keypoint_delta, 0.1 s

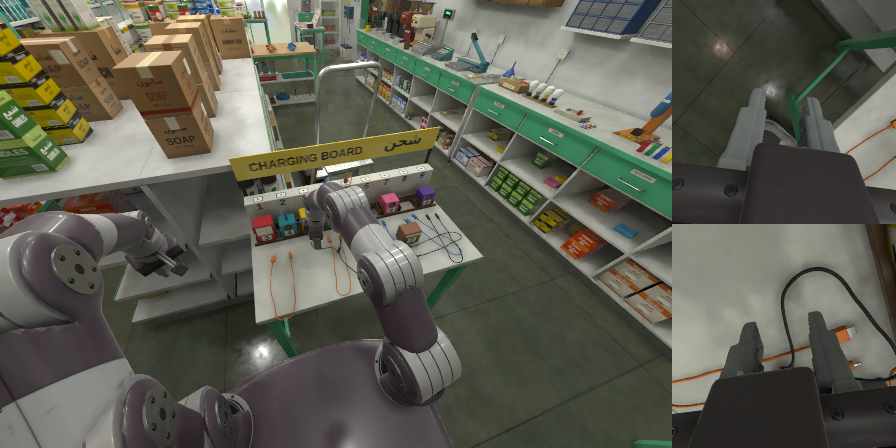R -70 723 550, 1 100 0, 2 0 100, 40. L -456 542 325, -25 95 20, 64 1 77, 31. Base. Camera 775, 0 74 67, 100 0 0

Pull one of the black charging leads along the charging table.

R500504500498500523499500477 L500500500 B500500500
